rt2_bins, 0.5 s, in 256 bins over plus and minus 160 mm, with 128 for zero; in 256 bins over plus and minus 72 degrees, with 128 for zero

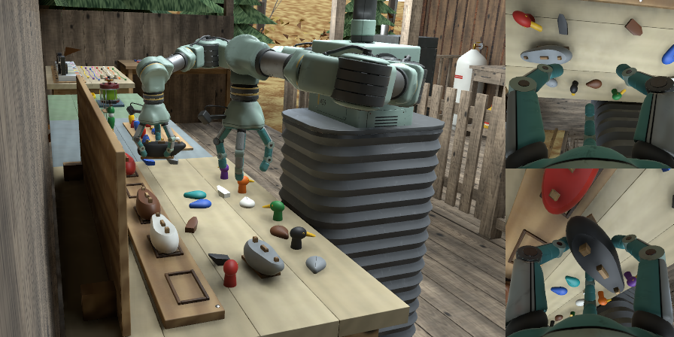R 526 -308 99, -4 -4 -100, -98 -20 5, 64, tips 0 -38 147, 38 22 146, -32 19 146. L 438 207 186, 0 0 -100, 56 -83 0, 88, tips 0 52 147, 45 -26 147, -45 -26 147. Base. Camera 829 1242 507, -36 -89 -28, -93 36 4

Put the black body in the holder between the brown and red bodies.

0 153 174 130 125 130 209 167 128 128 128 128 128 128 128 128 128 128 128 128 128 128 128 96 128 128 128 128 128 128 128 128 128 128 128 128
